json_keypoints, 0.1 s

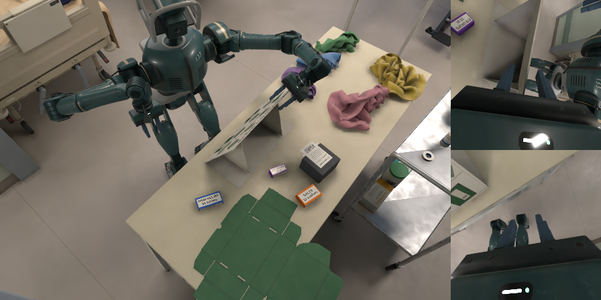R 306 -260 213, 21 1 -98, -1 -100 -1, 40. L 478 205 246, -23 -66 -72, -83 -25 50, 44. Base. Camera 1066 -439 1248, -44 30 -85, 56 83 0
{"right": {"points": [281.4, -260.4, 330.1, 306.6, -229.9, 212.9, 306.2, -289.6, 212.5]}, "left": {"points": [504.9, 284.1, 331.7, 451.4, 196.8, 261.4, 504.3, 213.0, 229.9]}, "base": [0.0, 0.0, 0.000]}

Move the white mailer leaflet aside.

{"right": {"points": [281.0, -260.2, 329.9, 306.2, -229.8, 212.8, 305.8, -289.5, 212.4]}, "left": {"points": [504.0, 282.4, 329.6, 450.5, 195.0, 259.5, 503.4, 211.2, 227.9]}, "base": [-0.1, 0.0, 0.000]}
